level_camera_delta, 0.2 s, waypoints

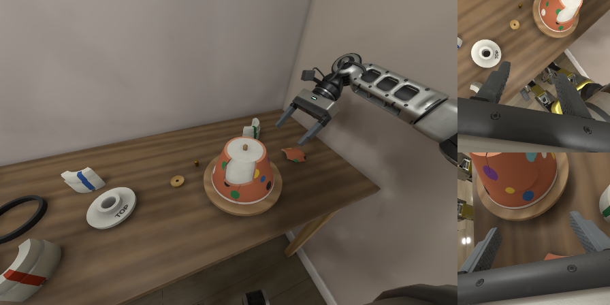R 186 288 388, -60 74 -30, -38 7 92, 95. L -256 28 91, 37 85 38, 84 -14 -53, 63. Base. Head -10 44. Camera 430, 0 69 72, 100 0 0

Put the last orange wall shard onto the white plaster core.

R519505510506507484500 L500500500 B500500500 E500500
